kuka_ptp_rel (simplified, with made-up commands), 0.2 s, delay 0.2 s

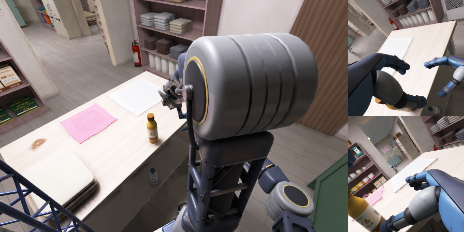R joints -33 102 90 55 -6 35 -9, 378 566 828, -94 33 -6, 33 95 0, 81, tips 13 -10 103, 18 88 104, 3 89 105, -11 90 102. L joints 30 2 -48 130 35 12 -21, 337 536 935, 21 -2 -98, -11 -99 0, 58, tips 12 -4 104, 20 -74 105, 6 -74 105, -9 -34 55. Torso joints 402. Camera 98 75 1398, 32 65 -69, 90 -44 0

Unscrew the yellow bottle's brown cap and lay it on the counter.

R: PTP_REL {A1 -0.98, A2 -0.29, A3 -0.27, A4 2.14, A5 0.13, A6 -2.24, A7 0.30}
L: PTP_REL {A1 1.67, A2 4.51, A3 -8.48, A4 -5.17, A5 8.43, A6 12.72, A7 -23.48}
L: GRIP(58.4)
SET_torso({t1 -1.1})
